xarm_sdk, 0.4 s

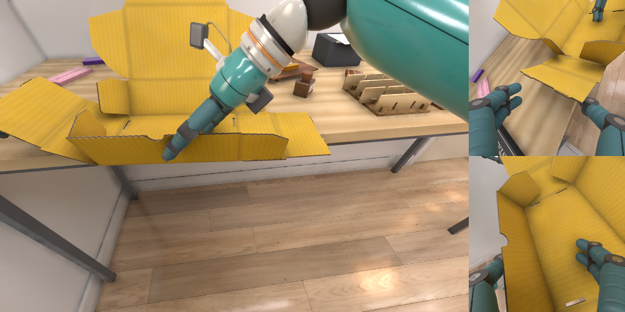R 436 26 837, 9 65 -76, 90 -38 -23, 91, tips 0 -55 145, 12 53 147, -12 53 145. L 485 309 889, 57 -49 -65, -81 -42 -40, 85, tips 0 55 145, 12 -47 146, -12 -47 146. Base. Head -8 44. Camera 188 -11 1022, 71 -10 -69, -13 -99 0
right.set_servo_cartesian([435.5, 25.8, 836.8, -163.4, -37.9, 56.5])
right.set_gripper_position(615)
right.move_thumb(0.0, -55.0, 145.3)
right.move_index(11.5, 53.2, 147.1)
right.move_middle(-11.5, 53.4, 145.3)
left.set_servo_cartesian([485.4, 309.2, 889.2, -148.5, -39.9, -84.2])
left.set_gripper_position(572)
left.move_thumb(0.0, 54.7, 144.7)
left.move_index(11.5, -47.3, 146.5)
left.move_middle(-11.5, -47.2, 146.3)
base.move(0.0, 0.0, 0.0)
head.move(-7.6, 43.9)

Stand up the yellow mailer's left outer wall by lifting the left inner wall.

right.set_servo_cartesian([431.1, 26.2, 820.9, -159.4, -36.2, 54.3])
right.set_gripper_position(616)
right.move_thumb(0.0, -53.5, 145.7)
right.move_index(11.5, 53.1, 147.0)
right.move_middle(-11.5, 54.4, 147.2)
left.set_servo_cartesian([496.0, 299.9, 907.2, -161.2, -46.8, -70.3])
left.set_gripper_position(735)
left.move_thumb(0.0, 66.6, 143.7)
left.move_index(11.5, -59.3, 146.5)
left.move_middle(-11.5, -59.2, 146.3)
base.move(-0.1, 0.1, 0.0)
